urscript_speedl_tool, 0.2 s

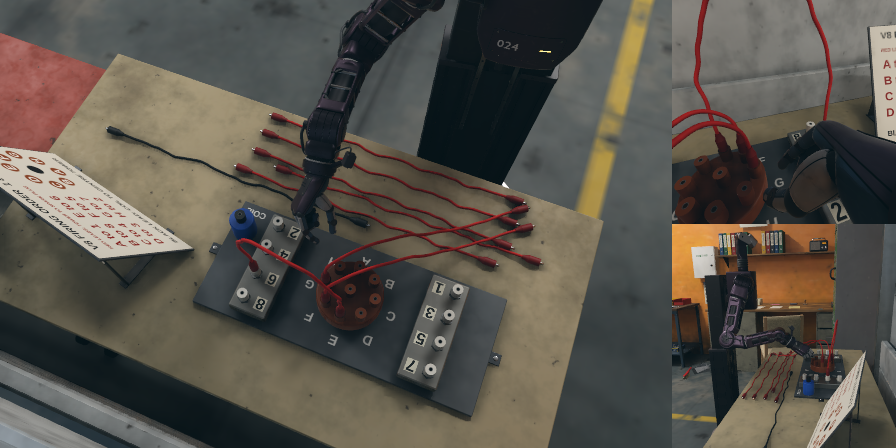R -30 1043 454, 39 73 -56, -84 3 -55, 13, tips 13 21 104, 13 58 105, 5 36 62, -9 34 55, -18 33 48. Base. Camera 1178, 0 91 41, 100 1 0

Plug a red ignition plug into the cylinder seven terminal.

speedl(in_tool([-0.006, -0.151, 0.002, 0.30, -0.06, -0.41]), a=5)
rq_move(213)
set_thumb([0.000, 0.000, 0.000])
set_index([0.000, 0.000, 0.000])
set_middle([0.000, 0.000, 0.000])
set_ring([0.000, 0.000, 0.000])
set_little([-0.001, 0.000, 0.007])
set_base([0.000, 0.000, 0.00])
